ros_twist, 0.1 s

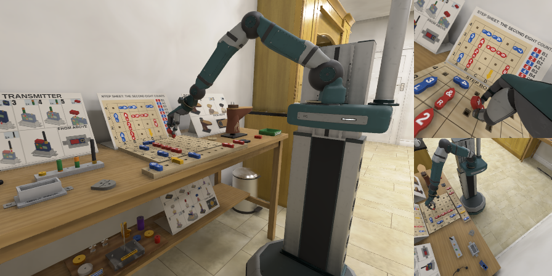R 301 -609 61, 27 0 -96, -1 -100 0, 6, tips 15 32 124, 16 60 126, 7 45 62. Base. Camera 947 215 250, -73 -66 -21, -67 74 1

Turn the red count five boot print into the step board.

twist: {linear: {x: -0.003, y: -0.002, z: -0.031}, angular: {x: -0.03, y: -0.03, z: 0.00}}
gripper: {position: 0.000}
thumb: {thumb_x: 0.000, thumb_y: 0.000, thumb_z: 0.000}
index: {index_x: 0.000, index_y: 0.000, index_z: 0.000}
middle: {middle_x: 0.000, middle_y: 0.000, middle_z: 0.000}
cmd_vel: {linear: {x: 0.000, y: 0.000}, angular: {z: 0.00}}
